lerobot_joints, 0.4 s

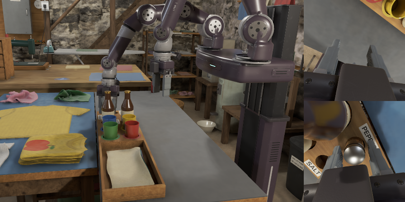R joints 2 67 18 65 20 28 -89, 548 -167 67, 6 16 -99, 94 -34 0, 51. L joints -24 15 39 105 0 21 45, 355 60 218, -1 0 -100, 36 -93 -1, 55. Torso joints 840. Base. Camera 623 1090 486, -21 -94 -28, -98 21 3
{"right_j1.pos": 1.7, "right_j2.pos": 67.0, "right_j3.pos": 18.1, "right_j4.pos": 64.7, "right_j5.pos": 19.9, "right_j6.pos": 28.4, "right_j7.pos": -89.1, "right_grip.pos": 54, "left_j1.pos": -23.7, "left_j2.pos": 15.4, "left_j3.pos": 38.7, "left_j4.pos": 104.9, "left_j5.pos": -0.4, "left_j6.pos": 21.4, "left_j7.pos": 45.4, "left_grip.pos": 58, "t1.pos": 840.4, "forward.pos": 0.0, "left.pos": 0.0, "turn_left.pos": 0.0}

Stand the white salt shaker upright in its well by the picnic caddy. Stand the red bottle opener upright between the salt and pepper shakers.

{"right_j1.pos": 1.6, "right_j2.pos": 64.7, "right_j3.pos": 18.3, "right_j4.pos": 66.3, "right_j5.pos": 19.6, "right_j6.pos": 29.0, "right_j7.pos": -88.7, "right_grip.pos": 55, "left_j1.pos": -23.7, "left_j2.pos": 15.3, "left_j3.pos": 38.7, "left_j4.pos": 104.9, "left_j5.pos": -0.4, "left_j6.pos": 21.4, "left_j7.pos": 45.4, "left_grip.pos": 58, "t1.pos": 840.4, "forward.pos": 0.0, "left.pos": 0.0, "turn_left.pos": 0.0}
